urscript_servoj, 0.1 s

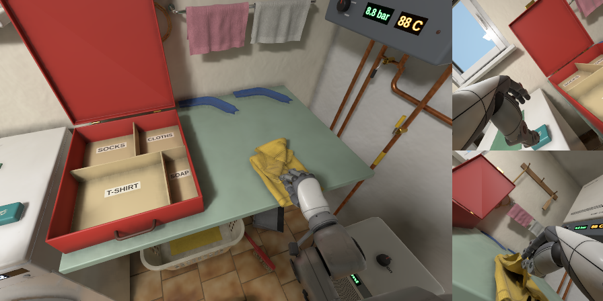R joints -29 7 -14 136 -22 -20 23, 453 -266 70, 78 0 -62, 62 1 78, 0, tips 19 50 132, 26 62 137, 7 53 133, -11 52 131. L joints 62 122 -107 136 -29 -32 129, 460 482 187, 42 6 -91, -90 -11 -42, 70, tips 12 -8 134, 25 -94 136, 7 -94 136, -11 -94 132. Torso joints 733. Base. Head -12 46. Camera 130 -14 583, 68 -14 -72, -20 -98 0
servoj([-0.5126, 0.1229, -0.2488, 2.3685, -0.3891, -0.3407, 0.3942]) # right
rq_move(255) # right
set_thumb([0.019, 0.050, 0.132]) # right
set_index([0.026, 0.062, 0.137]) # right
set_middle([0.007, 0.053, 0.133]) # right
set_ring([-0.011, 0.052, 0.131]) # right
servoj([1.0811, 2.1301, -1.8592, 2.3679, -0.5112, -0.5572, 2.2515]) # left
rq_move(84) # left
set_thumb([0.012, -0.008, 0.134]) # left
set_index([0.025, -0.094, 0.136]) # left
set_middle([0.007, -0.094, 0.136]) # left
set_ring([-0.011, -0.094, 0.132]) # left
set_torso([0.733])
set_base([0.000, 0.000, 0.0000])
set_head([-0.2024, 0.8007])

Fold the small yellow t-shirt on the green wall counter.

servoj([-0.5505, 0.0418, -0.2578, 2.3395, -0.4860, -0.3110, 0.4174]) # right
set_thumb([0.021, 0.069, 0.123]) # right
set_index([0.022, 0.042, 0.129]) # right
set_middle([0.006, 0.049, 0.131]) # right
rq_move(85) # left
set_thumb([0.011, -0.008, 0.134]) # left
set_index([0.025, -0.093, 0.136]) # left
set_base([0.000, 0.000, -0.0004])
